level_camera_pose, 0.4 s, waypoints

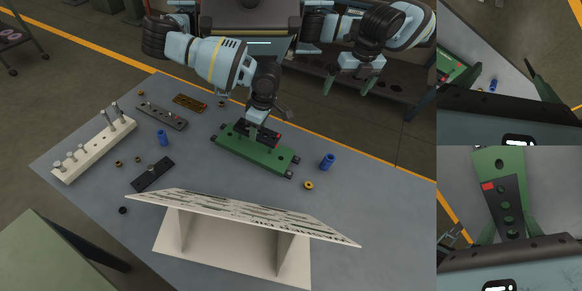R 119 550 481, 0 100 0, -54 0 -84, 56. L 399 458 569, 0 100 -1, 100 0 -5, 110. Base. Camera 650, -1 79 61, 100 2 0
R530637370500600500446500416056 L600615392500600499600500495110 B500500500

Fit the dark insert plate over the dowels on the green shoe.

R530639370500600499446499416046
